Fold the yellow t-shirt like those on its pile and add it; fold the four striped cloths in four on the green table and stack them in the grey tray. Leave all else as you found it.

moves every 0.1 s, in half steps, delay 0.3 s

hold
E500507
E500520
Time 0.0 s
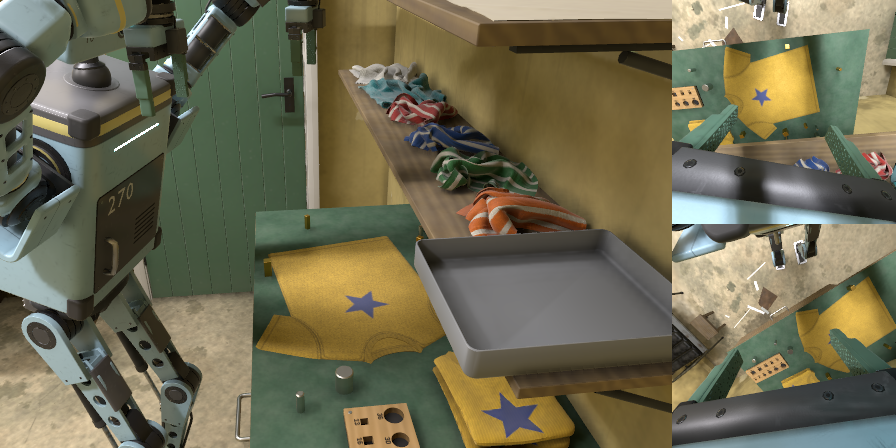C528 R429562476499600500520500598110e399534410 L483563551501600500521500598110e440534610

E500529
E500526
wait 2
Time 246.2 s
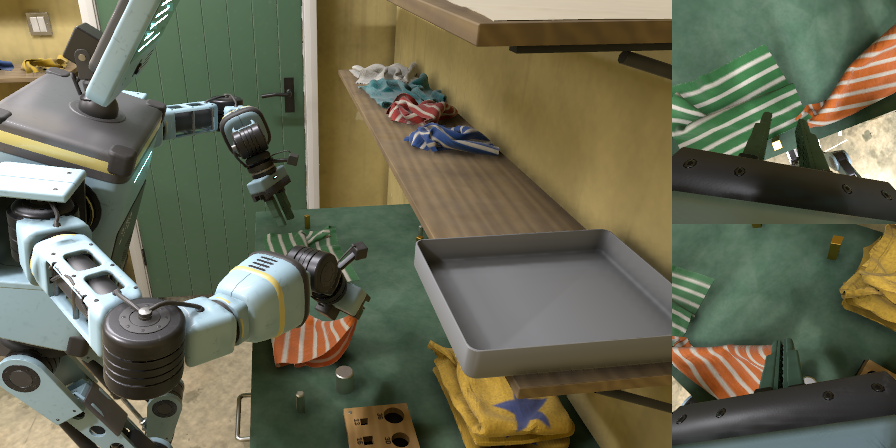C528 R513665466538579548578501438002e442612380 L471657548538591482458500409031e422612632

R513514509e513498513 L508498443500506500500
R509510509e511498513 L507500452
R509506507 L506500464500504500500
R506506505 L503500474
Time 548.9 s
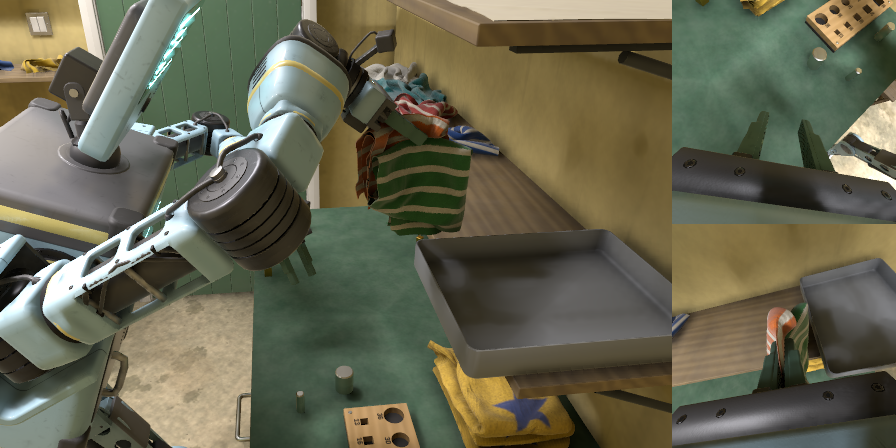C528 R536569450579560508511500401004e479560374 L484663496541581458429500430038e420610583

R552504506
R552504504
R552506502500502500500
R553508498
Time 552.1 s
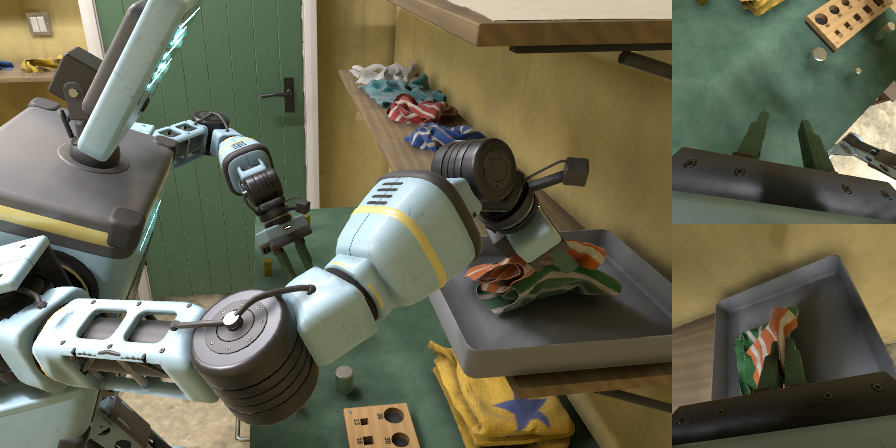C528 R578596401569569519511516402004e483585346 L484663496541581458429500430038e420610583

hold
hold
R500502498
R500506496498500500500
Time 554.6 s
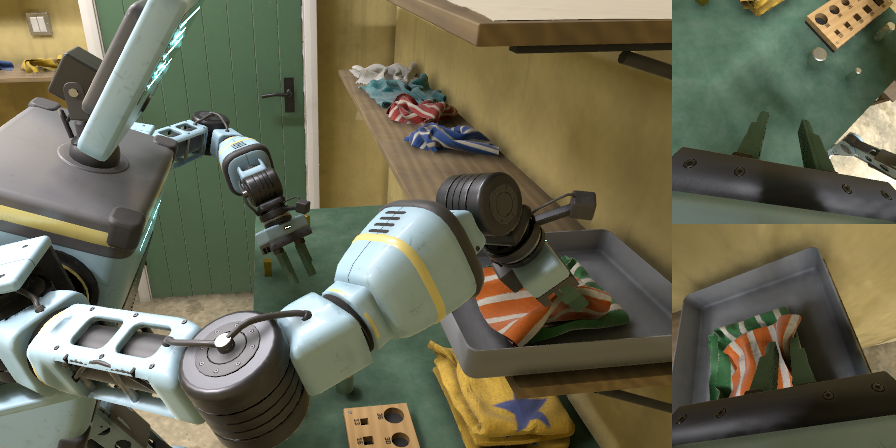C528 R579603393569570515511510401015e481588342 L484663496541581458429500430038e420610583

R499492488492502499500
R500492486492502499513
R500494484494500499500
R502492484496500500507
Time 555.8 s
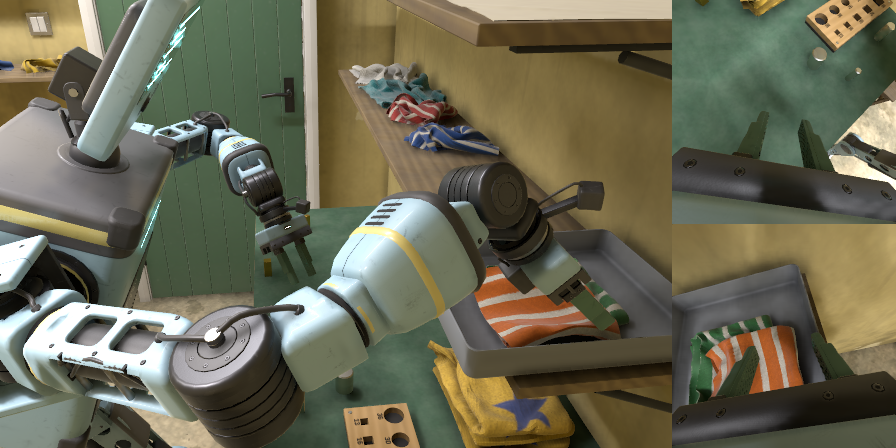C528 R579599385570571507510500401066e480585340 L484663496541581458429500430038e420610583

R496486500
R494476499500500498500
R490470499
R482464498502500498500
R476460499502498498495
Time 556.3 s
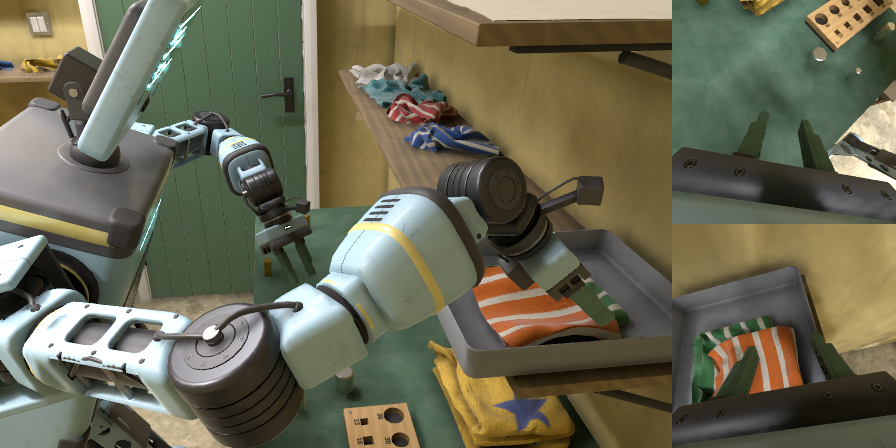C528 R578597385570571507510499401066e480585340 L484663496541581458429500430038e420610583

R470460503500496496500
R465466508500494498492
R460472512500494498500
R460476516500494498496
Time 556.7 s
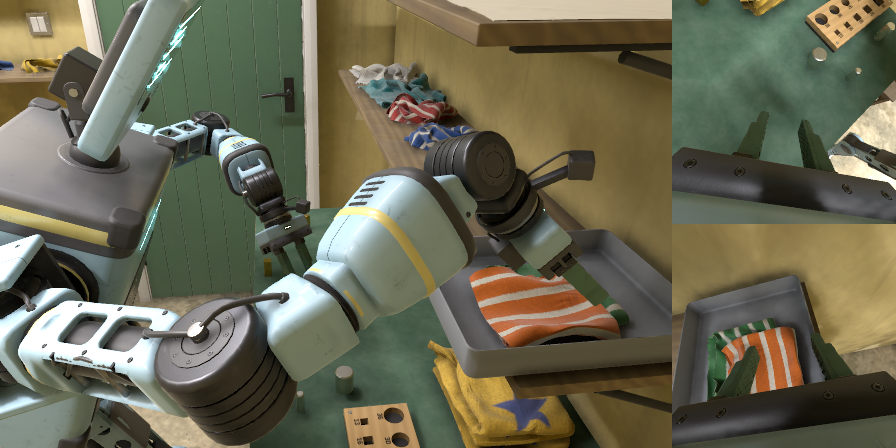C528 R574589385572569508511500401061e478582339 L484663496541581458429500430038e420610583

R458480519500494498500
R458484519500494498500
R464490518
R470494515500498500497
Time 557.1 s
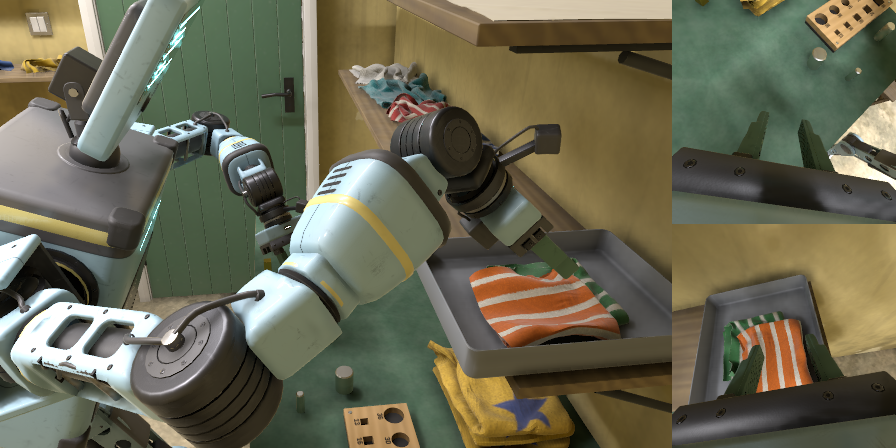C528 R565583388573568511516500401053e475580335 L484663496541581458429500430038e420610583

R476496513500496500500
R483498510
hold
hold
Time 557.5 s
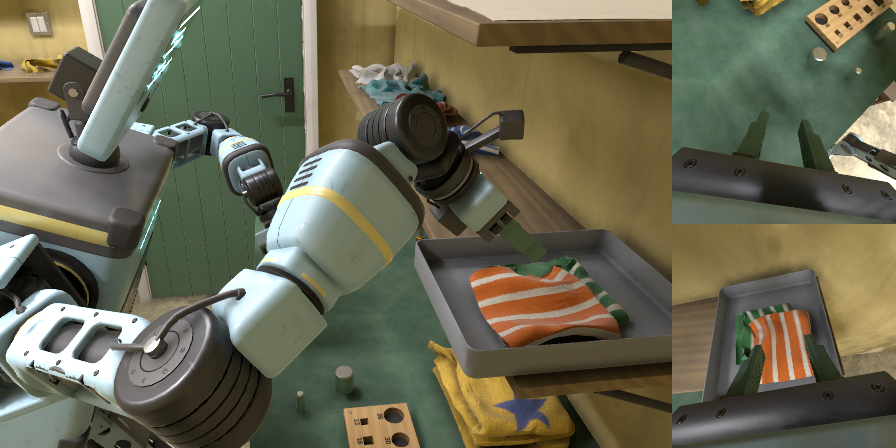C528 R558581391573567513518500402050e473579332 L484663496541581458429500430038e420610583

hold
R490502503500498500500 L500490502
R479500506500496500496 L499476506
R469500509500492502500e487496487 L499464508
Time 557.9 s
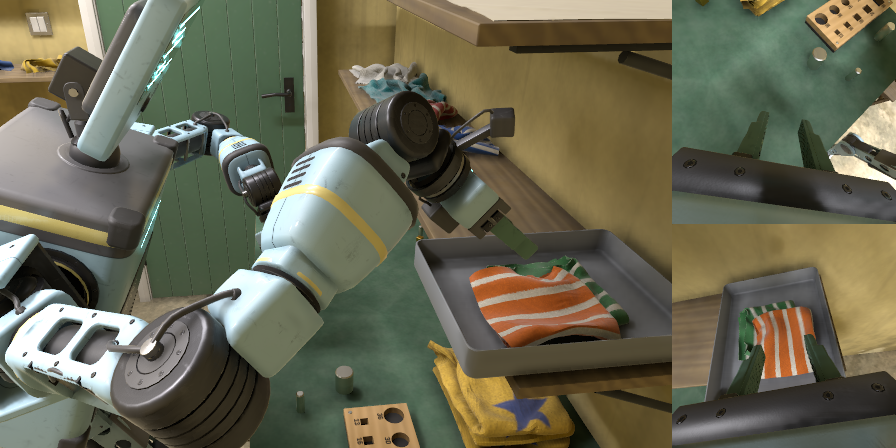C528 R556581392573567514519500402050e473579332 L484663496541581458429500430038e420610583

R458500513500490504497e487494487 L501452510500498500497
R448500518500486504500e486496484 L501440512
R441500522500484504497 L504430515500498500500
R441504522500484504500 L505428513
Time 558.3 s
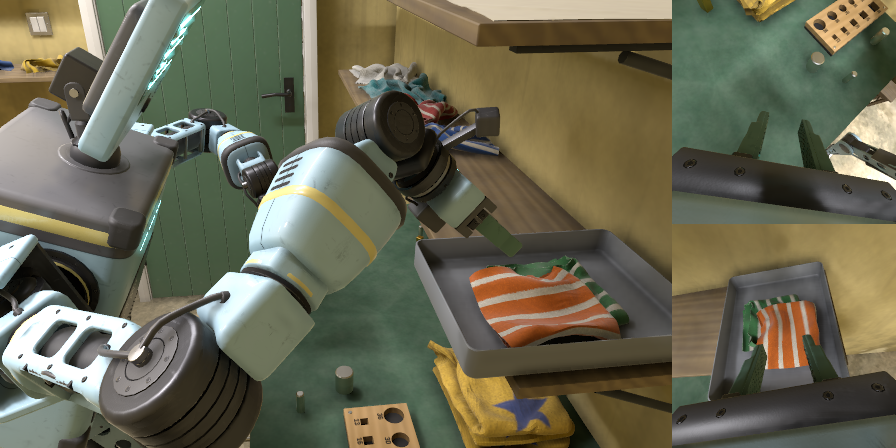C528 R551581394572568517523500403043e471579330 L484658497541581458429500430038e418609584

R443500522500484504496 L507424511
R447500522497482506500 L507424507500498500500
R449502525497482506500 L508424505
R453502525500484504500 L510424503498496500497
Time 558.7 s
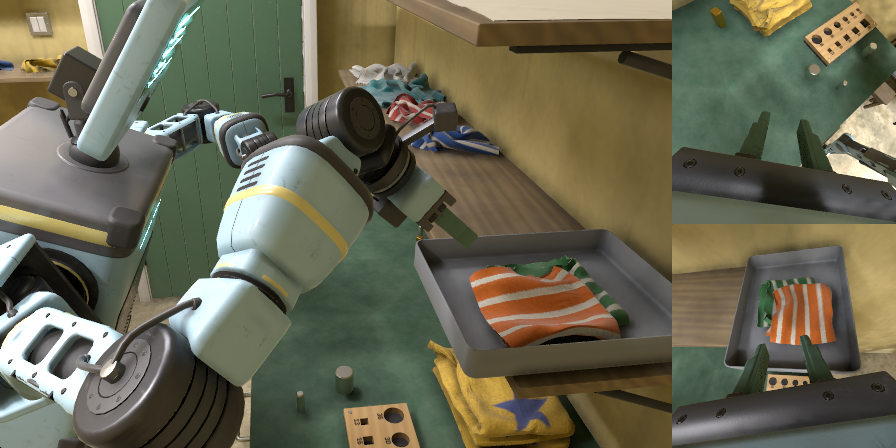C528 R538581399568569525535500406036e468579326 L485642500542581459430500429035e416604584

R457504523500486504497 L512424499498492498500
R459506524498486504500 L516426498498490498500e521472492
R459508524498486504500 L519426496496490498500e521468490
R461510524498486504500 L521426494496490498500e525472489
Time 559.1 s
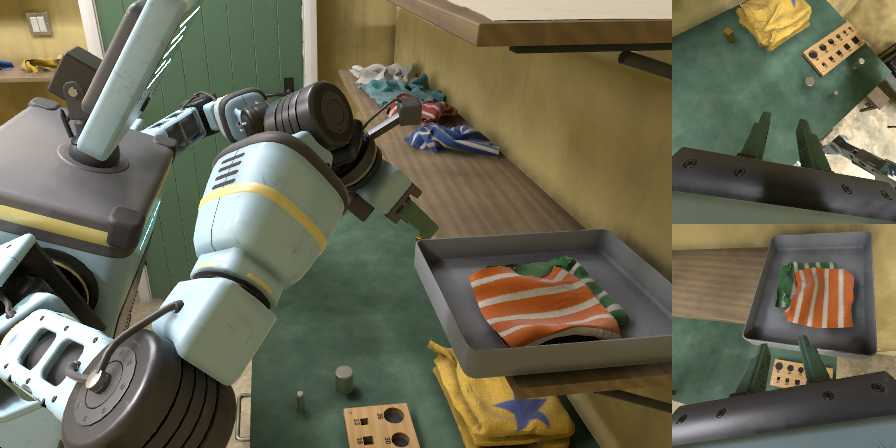C528 R528581404562572532546500411033e466579324 L486625501544580459432500427032e417599584

R463512522498486504500 L523426494498490496500e530470485
R467514525498486504500 L525428493498492496500e530468483
R469516523498486504497 L525430491498492498497
R475512521500488502500 L523438490498492498497
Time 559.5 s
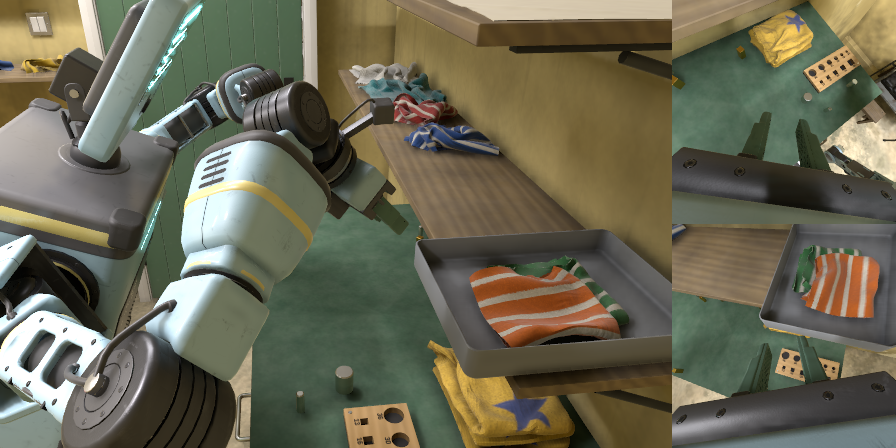C528 R519583409556574537555500417033e466579324 L490608500548579461437500422032e422593582

R482512518500490502500 L521452490498492498500
R487508513500492502500 L517464492
R491506509500494502500 L511474493498496498500
R495504506 L504486496
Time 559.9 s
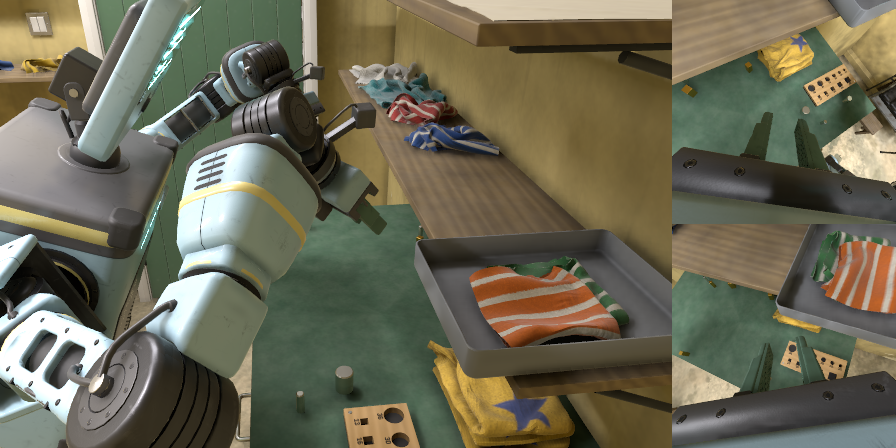C528 R513586414551576541563500422030e467579325 L495594498552577463442500418029e429586578

hold
hold
hold
hold
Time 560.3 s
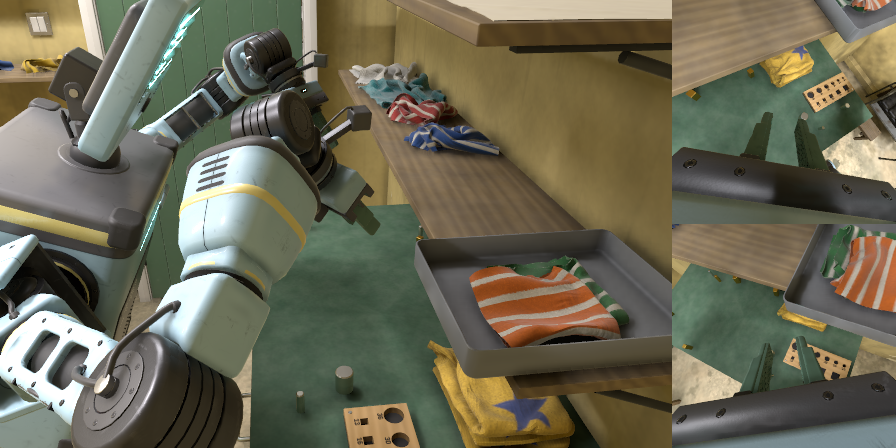C528 R511587416549576543566500425030e468580325 L497589497553577464444500417029e432583575

B500503500
B500506500
B500509500
B500513500
B500516500
B500518500
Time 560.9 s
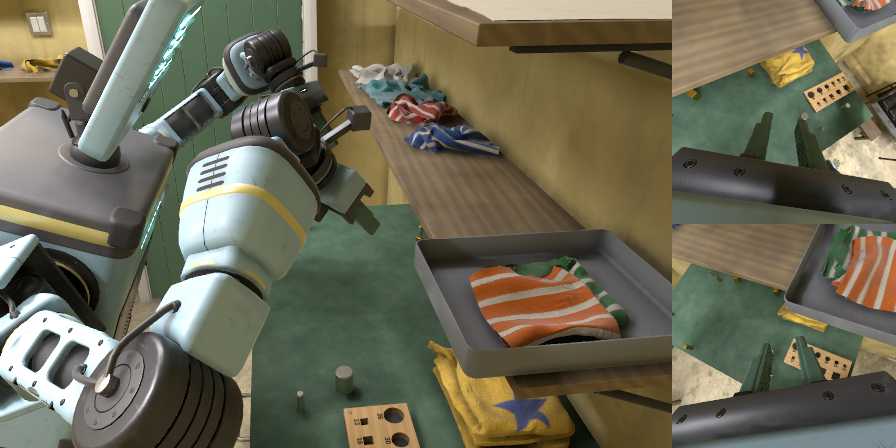C528 R511587416549576543566501425030e467580326 L497589498553576464444500417029e432583577

B500521500
B500524500
B500526500
B500529500
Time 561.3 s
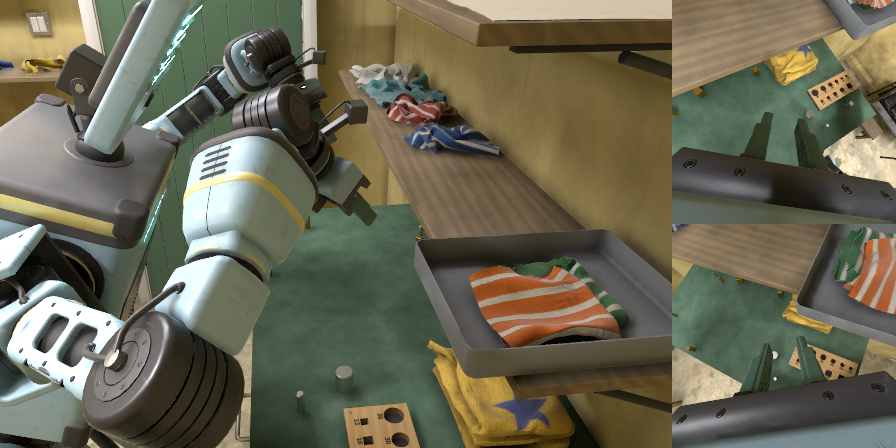C528 R510587423549576543566501425030e467580333 L496589505553576464444500417029e432583583

B500531500
B500533500
B500534500
B500535500
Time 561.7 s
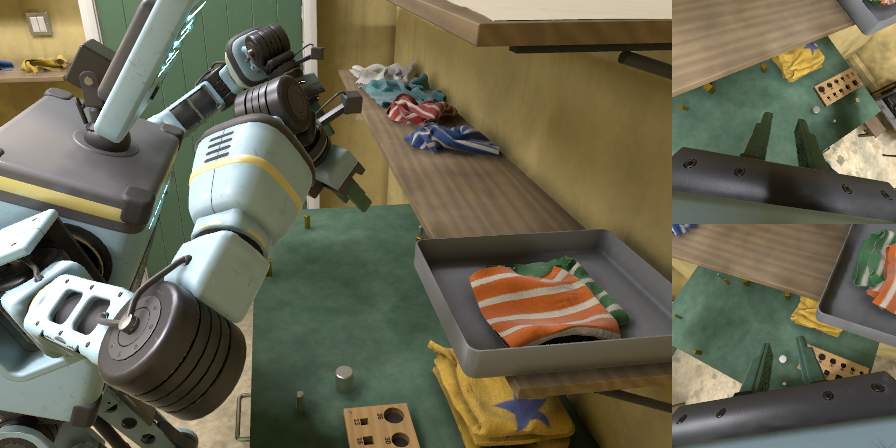C528 R509587435549576543566501425030e465580344 L495589516553576464444500417029e430583594

B500536501
B500538501
B500539500
B500539500
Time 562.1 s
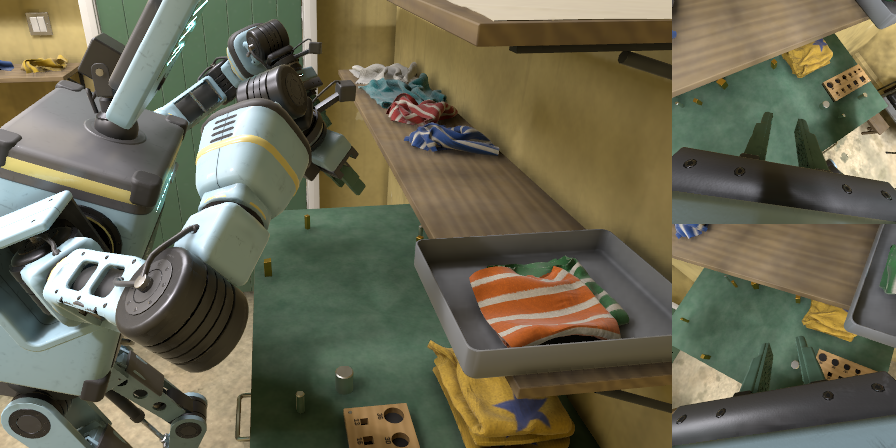C528 R507587450549576543566501425030e464580359 L494589531553576464444500417029e429583609

B500539500
B500538500
B500538500
B500538500
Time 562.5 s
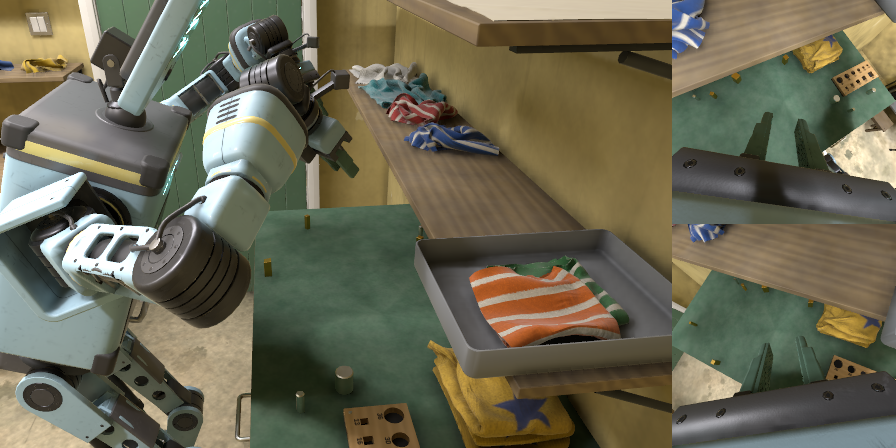C528 R505587467549576543566500425030e462580376 L492589548554576464444500417029e427583626

B500537500
B500535500
B500534500
B500532500
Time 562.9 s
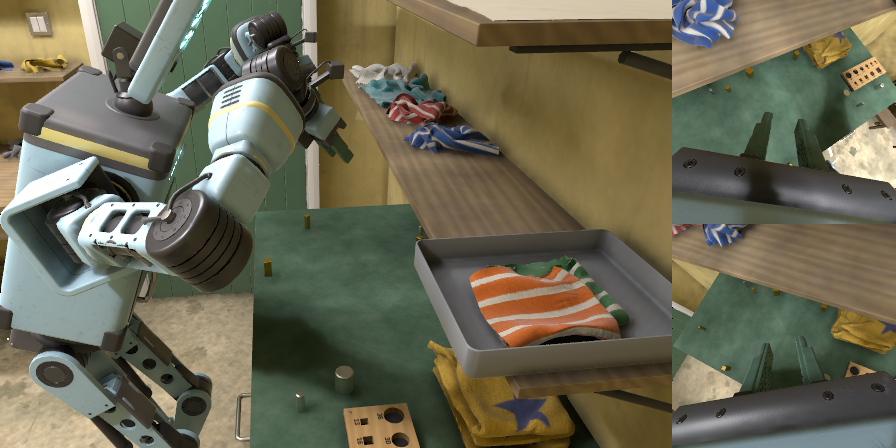C528 R504587483549576543566501425030e460580393 L490589565554576464444500417029e425583643

B500531500
B500529500
B500526500
B500523501
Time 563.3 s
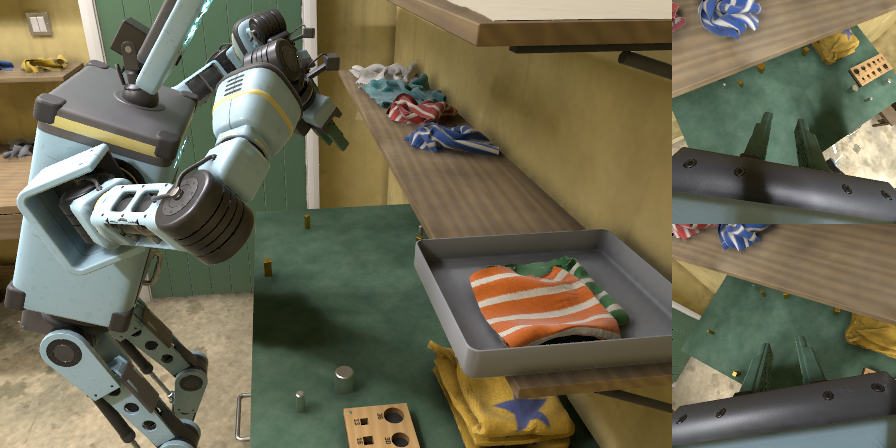C528 R502587499549576543566500425030e459580408 L488589580554576464444500417029e423583658

B500521500
B500518500
B500515500
B500512500
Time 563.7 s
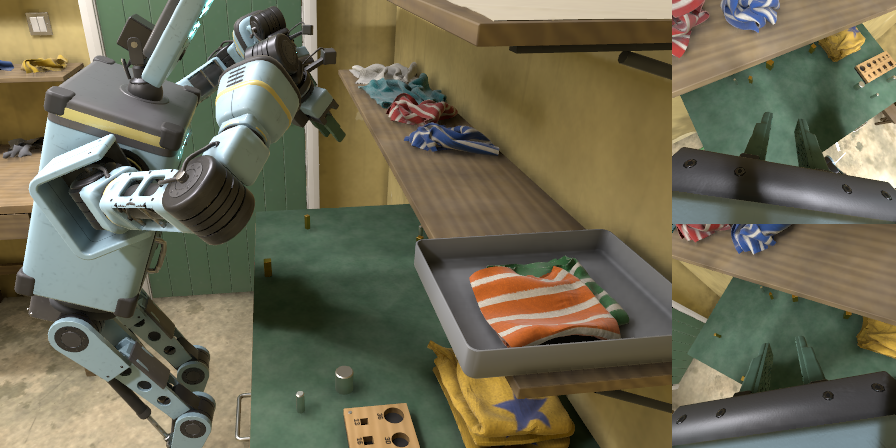C528 R501587511549576543566500425030e457580420 L487589592554576464445500417029e422583670

B500510500
B500506500
B500503500
hold
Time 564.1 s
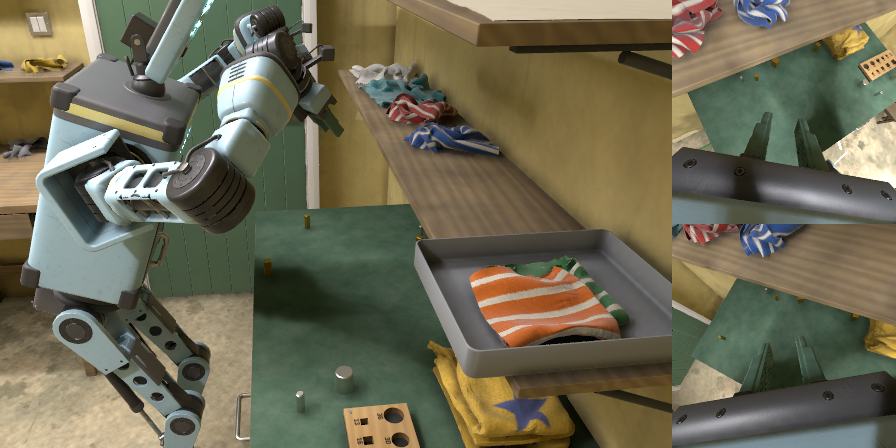C528 R500587517549576543566500425030e457580427 L486589599554576464444500417029e421583677

hold
hold
hold
R509500505 L508500499
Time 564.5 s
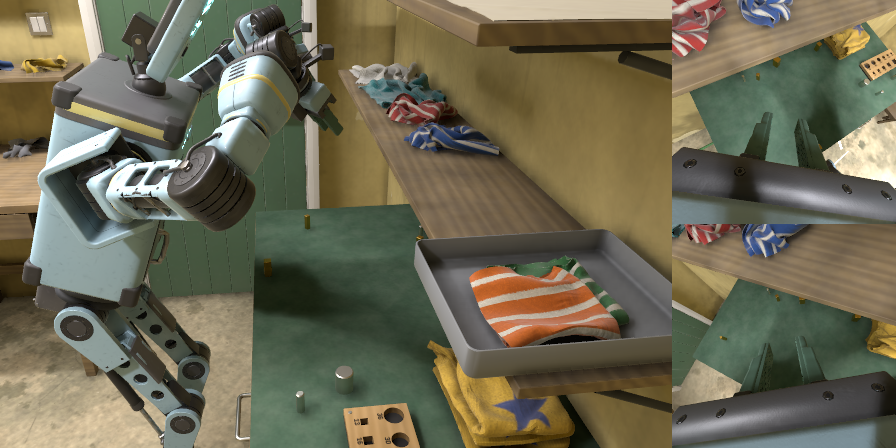C528 R500587519549576543566500425030e456580429 L486589600554576464444500417029e421583679

R521500510500498500500 L516500498
R532502518 L525502497
R542502523500496500500 L535502496
R553500530500496500500 L545500491
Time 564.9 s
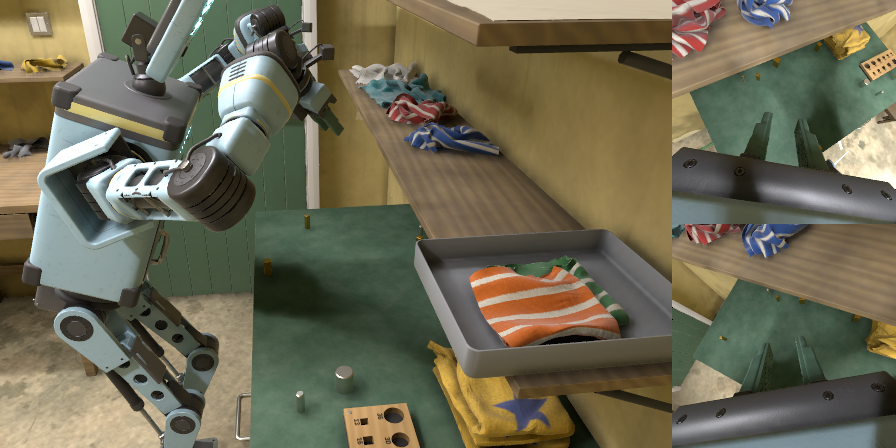C528 R500587519549576543566500425030e457580429 L486589600554576464445500417029e421583678

R562500535500496500500 L552500488
R566502536498496500500 L556500486
R566504536498496498500 L556500486
R566502538500494498500 L556500484
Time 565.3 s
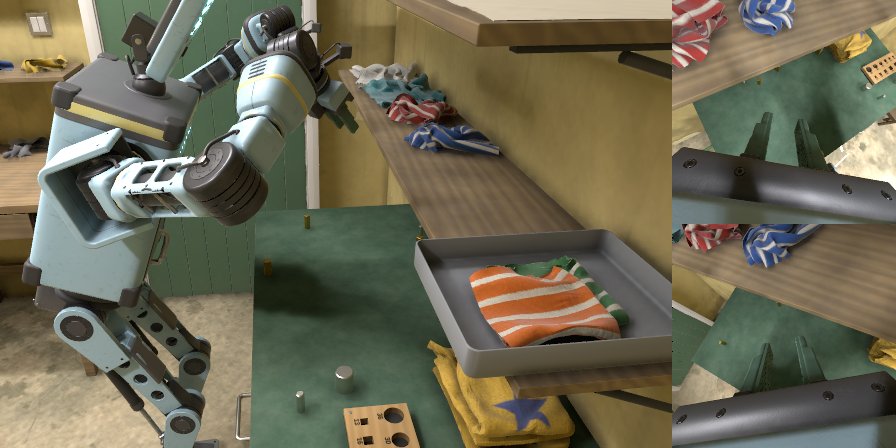C528 R509587524547576544568501426030e462580435 L493589599553577464444500417029e426583675

R566502538500494500500 L558500484
R564504537500496500500 L558502482e534490468
R564508537500496500500e520496555 L560504483502500500500
R564512535498494500500 L561506481
